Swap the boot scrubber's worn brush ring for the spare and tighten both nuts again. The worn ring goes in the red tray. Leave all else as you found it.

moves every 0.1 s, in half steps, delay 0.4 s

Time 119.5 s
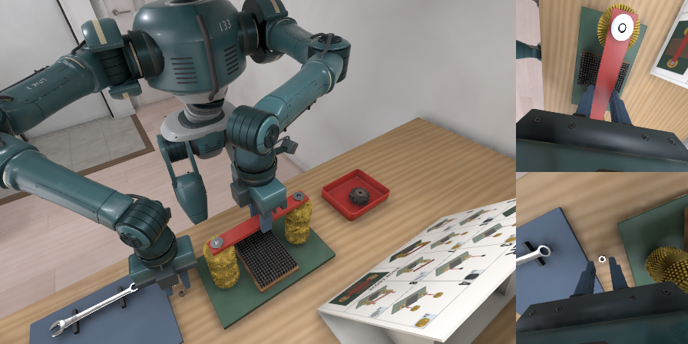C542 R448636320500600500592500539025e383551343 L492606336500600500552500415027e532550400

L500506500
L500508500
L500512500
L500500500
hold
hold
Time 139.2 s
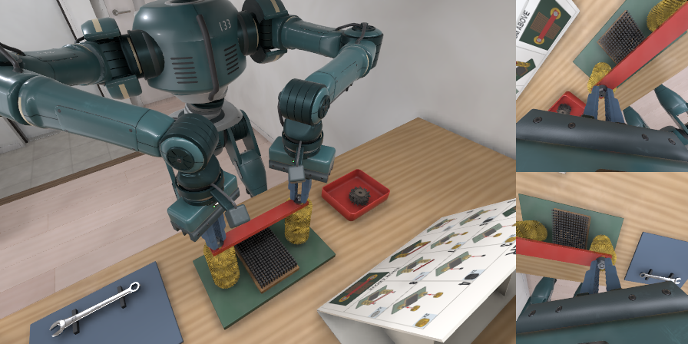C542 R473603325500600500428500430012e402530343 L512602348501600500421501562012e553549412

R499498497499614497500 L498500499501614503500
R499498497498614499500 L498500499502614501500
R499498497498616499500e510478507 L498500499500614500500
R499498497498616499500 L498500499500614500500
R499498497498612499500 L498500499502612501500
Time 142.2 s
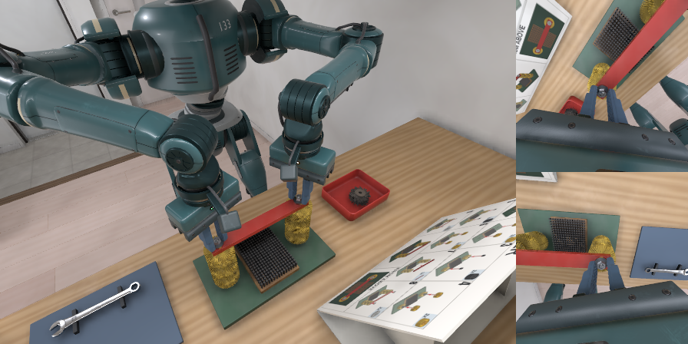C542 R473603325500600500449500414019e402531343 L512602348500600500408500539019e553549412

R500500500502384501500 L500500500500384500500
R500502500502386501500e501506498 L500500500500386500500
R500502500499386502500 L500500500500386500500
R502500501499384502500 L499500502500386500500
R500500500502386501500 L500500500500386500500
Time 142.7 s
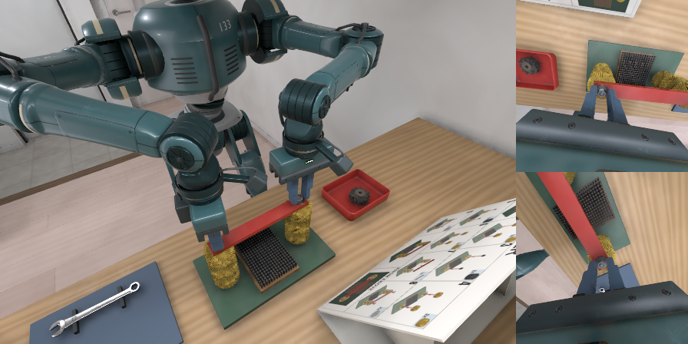C542 R473603325500600500549500413019e401534342 L512602348500600500420500440019e553549412

R500500500502386501500 L500500500501386498500
R500500500499386502500e498504499 L500500500501386498500e498492499
R500500500499398502500 L500500500500398500500
R500500500500414500481 L500500500498414499481
L500500500500454500500
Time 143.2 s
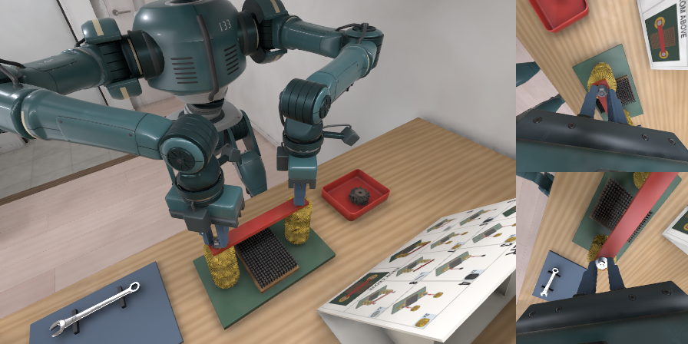C542 R473603325500600500599500487019e400536342 L512602348500600500500500400019e553550412

R500500500500498500500 L500500500500498500500
R500500500500540500500 L500500500500540500500
R500500500500570500500 L500500500500570500500
R500500500500594500500e504490502 L500500500500594500500
R500500500500606500500 L500500500502606501500
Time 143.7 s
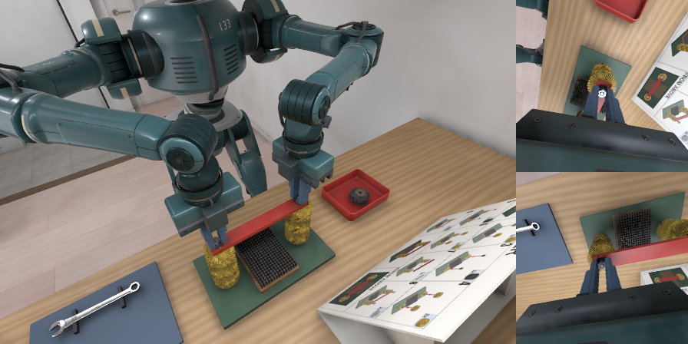C542 R473603325500600500585500553012e400537341 L512602348500600500563500423013e553549412

R500500500500612500500 L500500500502612501500
R500500500499614497500 L500500500502614501500
R500500500499616497500e501486503 L500500500500616500500
R500500500499614497500 L500500500500614500500
R500500500500616500500 L500500500500616500500
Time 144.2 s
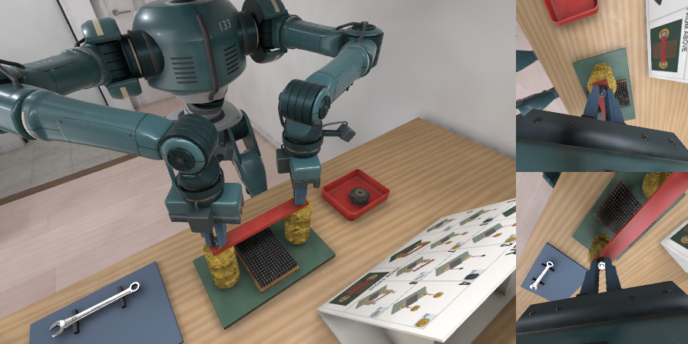C542 R473603325500600500596500472012e401536342 L512602348500600500485500401012e553549412

R500500500500616500500 L500500500502616501500
R500500500499614497500e503484504 L500500500502614501500
R501500498499614497500 L498500499502614501500
R501500498500614500500 L498500499499614502500
R501500498500614500500 L498500499501614503500
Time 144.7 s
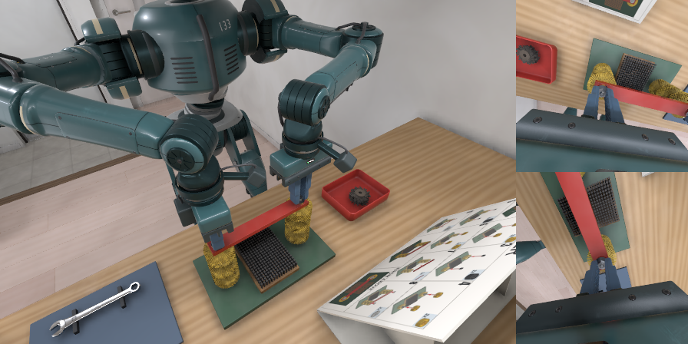C542 R473603325500600500523500403012e401533342 L512602348501600500407500464012e553549412

R501500498498614499500 L500500500502614501500
R501498498499616497500 L498500499500616500500
R501498498499616497500e504482504 L498500499500616500500
R499498497498614499500 L498500499502614501500
R499498497498614499500 L498500499502614501500
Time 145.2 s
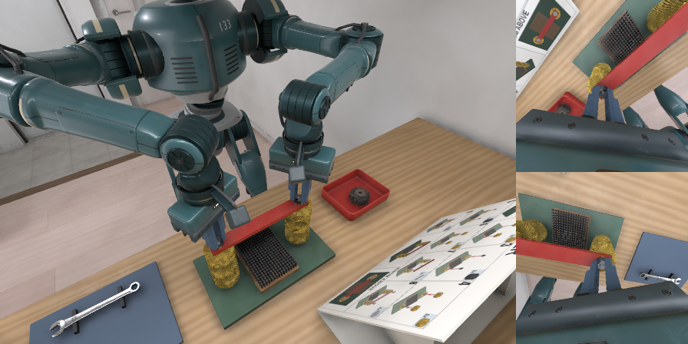C542 R473604325500600500429500430012e402530343 L512602348500600500421500561012e553549412

R499498497498616499500 L500500500501616503500
R499498497499614497500 L500500500501614503500
R499498497499614497500e507478508 L500500500500614500500
R499498497500614500500 L498500499500614500500
R499498497500612500500 L498500499502612501500
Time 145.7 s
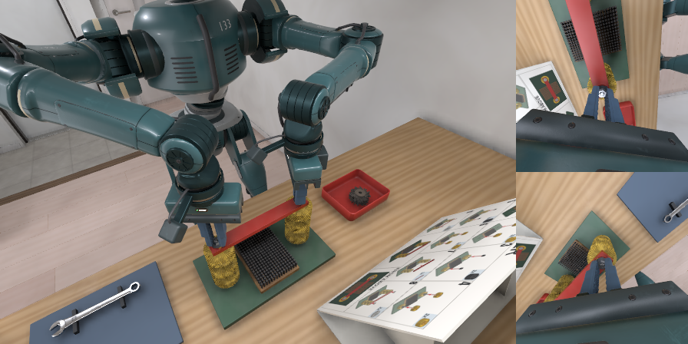C542 R473604325500600500403500526012e403526344 L512602348500600500513500599012e553549412

R499498497498604499500 L498500499502602501500
R499498497498588499500 L500500500500586500500
R499498497500552500500 L500500500500554500500
R499498497500520500500
hold
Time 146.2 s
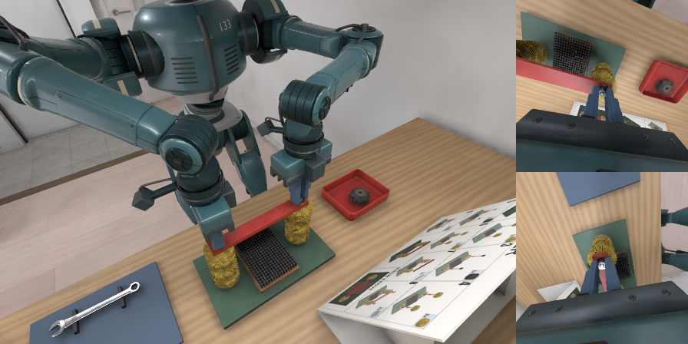C542 R473604325500600500470500595012e405522346 L512602348500600500591500542012e553550412

hold
R499498497498492499510 L498500499500492500510
R499498497498482499507 L498500499500482500507
R498500499500456500500 L500500500500458500500
R499502502501430503500 L502500501500430500500
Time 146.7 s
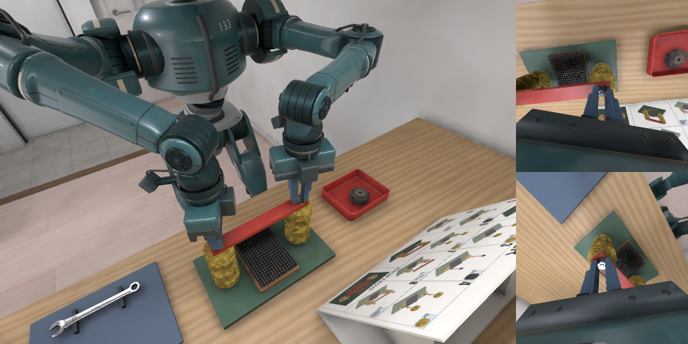C542 R473604325500600500494500600012e406521346 L512602348500600500598500520012e553550412

R500500500501406503500 L500500500500406500500
R500500500499392502500e494512495 L500500500500394500500
R500502500500388500500 L500500500498388499500
R502500501499386502500 L500500500498386499500
R500500500499386502500 L500500500500386500500
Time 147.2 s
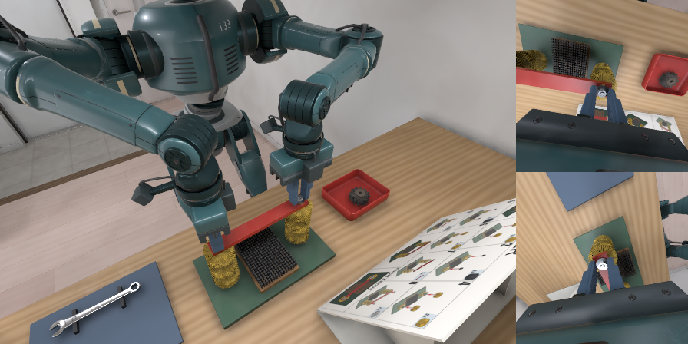C542 R473603325500600500448500585019e405523345 L512602348500600500578500563019e553550412

R500500500499384502500 L500500500500384500500
R499502502501384503500 L500500500500384500500
R500500500502384501500e496508498 L500500500498384499500
R500500500502386501500 L500500500498386499500
R500500500500386500500e498504499 L500498500500386500500e500492500
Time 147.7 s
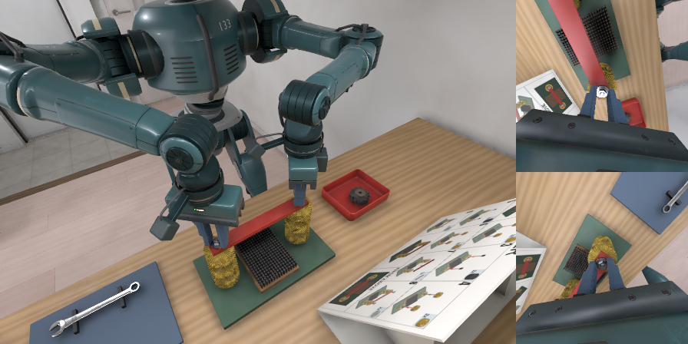C542 R473603325500600500401500510019e403526344 L512602348500600500497500600019e553550412

R500500500499386502500 L500498500500386500500
R500500500499384502500 L500500500500384500500
R500500500500386500500 L500502500500386500500
R500500500502386501500 L500500500500386500500
R500500500499384502500 L500500500501384498500
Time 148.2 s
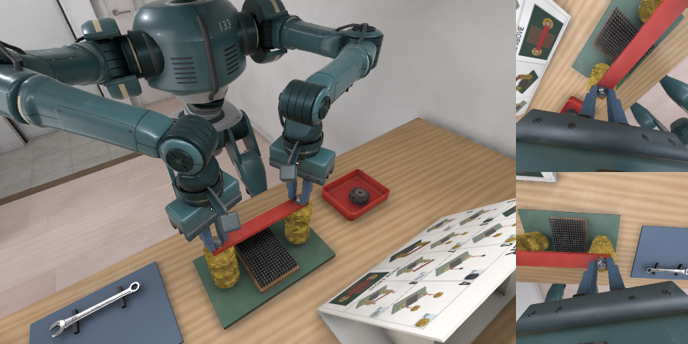C542 R473604325500600500441500420019e402529343 L512602348500600500413500549019e553550412

R500500500499386502500 L500500500501386498500
R500502500502386501500 L500500500498386499500
R500500500502386501500 L500500500498386499500
R499500502499384502500e498504499 L500500500500384500500
R500500500499386502500 L500500500500384500500
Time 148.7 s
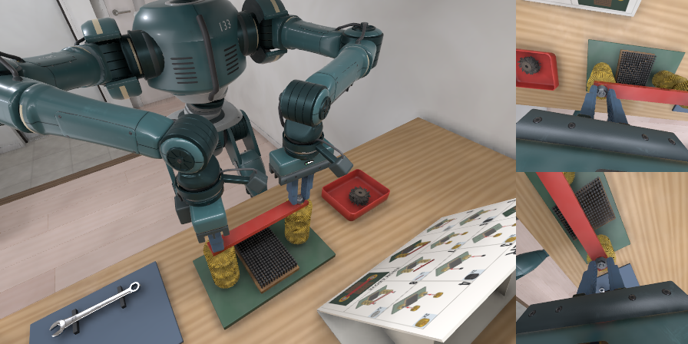C542 R473603325500600499549500413019e401534342 L512602348500600500420500441019e552549412

R500500500499384502500 L500500500500384500500
R500500500502386501500 L500500500500388500500
R500500500502396501500 L500500500500396500500
R500502500499414502481e500502500 L500500500500414500481
R500500500500454500500 L500500500500454500500
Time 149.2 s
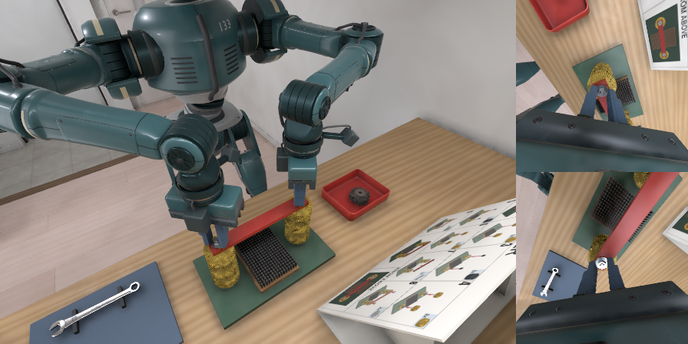C542 R473603325500600499600500497019e400536342 L512602348500600500510500401019e553549412

R500498500500498500500 L500500500500498500500
R500498500500540500500 L500500500500540500500
R500500500500570500500 L500500500500570500500
R500500500500594500500 L500500500500594500500
R500500500498606499500e504488502 L500500500500606500500
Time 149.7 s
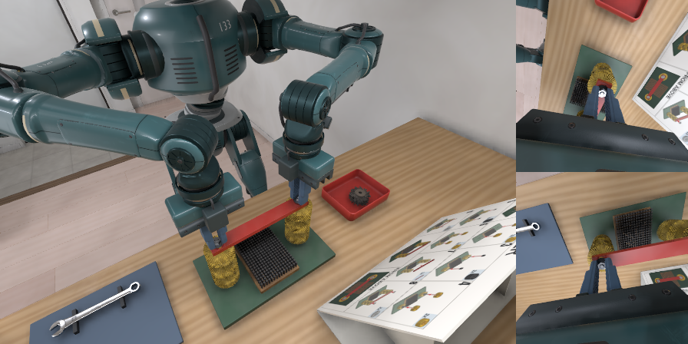C542 R473604325500600500586500551013e400537341 L512602348500600500562500421012e553549412

R500498500498612499500 L500500500500612500500
R498498499499614497500 L500500500500614500500
R498498499501614498500 L500500500500614500500
R498498499501614498500e504488502 L500500500500614500500
R498498499500616500500 L500500500500614500500
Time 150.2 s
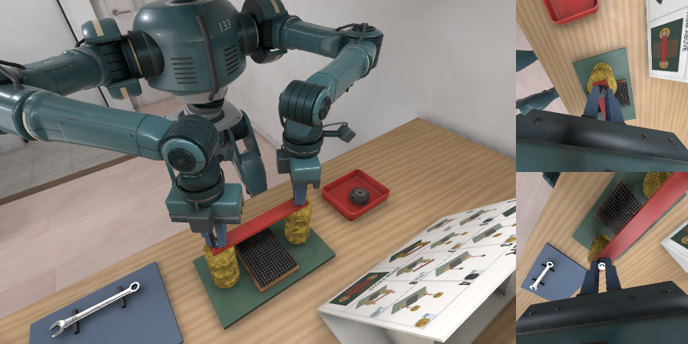C542 R473604325500600500596500471012e401536342 L512602348500600500483500401012e553549412

R498498499498614499500 L500500500500614500500
R498498499498616499500 L500500500502616501500
R498498499498614499500e503484504 L500500500502614501500
R498498499500614500500 L498500499500614500500
R498498499500616500500 L498500499500616500500
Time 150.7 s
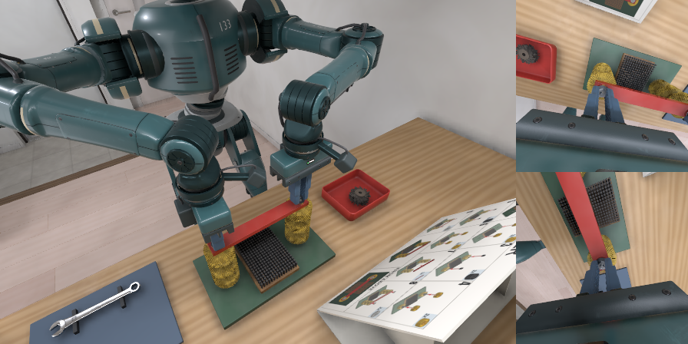C542 R473604325500600500524500403012e401533342 L512603348500600500407500464012e553550412

R498498499500616500500 L498500499500616500500
R499498497499614497500e504482504 L498500499500614500500
R499498497499614497500 L498500499502614501500
R499498497498614499500 L498500499502614501500
R499498497500616500500 L498500499501614503500
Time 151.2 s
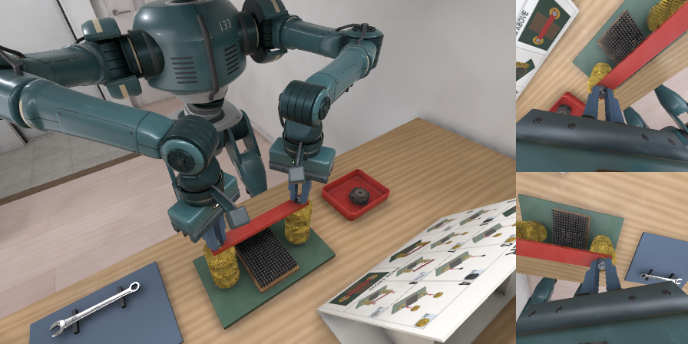C542 R473604325500600500429500430012e402531343 L512603348501600500421501562012e553550412

R499498497498616499500 L498500499501616503500
R499498497498614499500e508480506 L498500499502614501500
R499498497498616499500 L498500499500616500500
R499498497498616499500 L498500499500616500500
R499498497499614497500 L498500499502614501500
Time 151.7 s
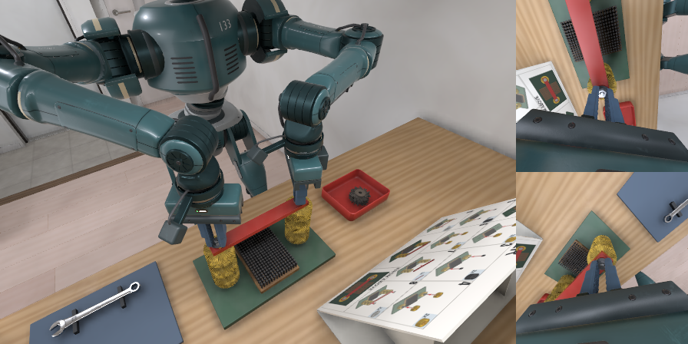C542 R473604325500600501401500516012e403527344 L512603348500600500502500600012e553550412

R499498497499604497500 L498500499502604501500
R499498497498588499500 L498500499502586501500
R499498497500552500500e510484507 L498500499500554500500
R499498497500520500500
hold
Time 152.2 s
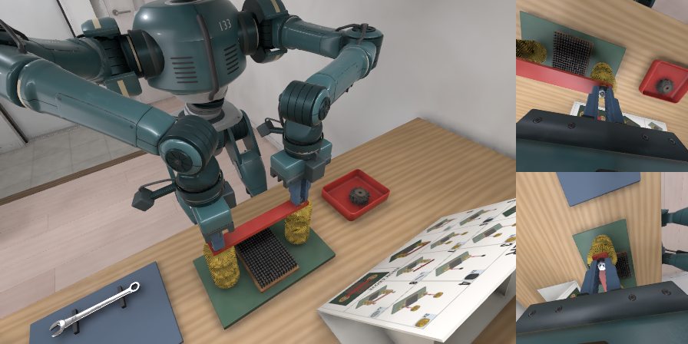C542 R473604325500600500462500593012e404523345 L512603348500600500587500550012e553550412

hold
R499498497498492499510 L500500500499492502510
R499498497497482501507 L500500500499482502507
R500500500499456502500 L500500500500456500500
R502502501499430502500 L500500500500430500500
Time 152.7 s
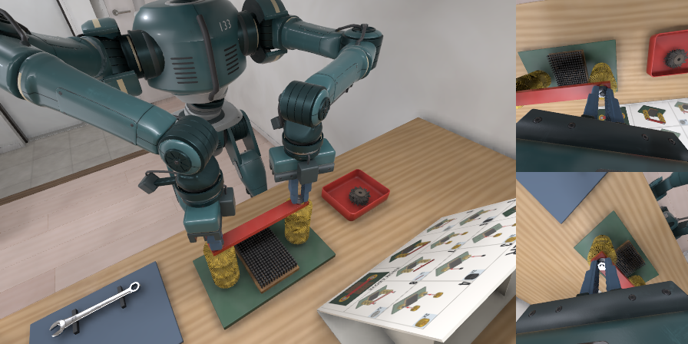C542 R473604325500600501493499600012e406521346 L512603348501600500598499519012e552550412

R500502500500408500500 L500500500500408500500
R499500502502394501500 L500500500500394500500
R499500502501386503500 L500500500500386500500
R502500501499384502500 L500500500498384499500
R502502501499384502500 L500500500499384497500
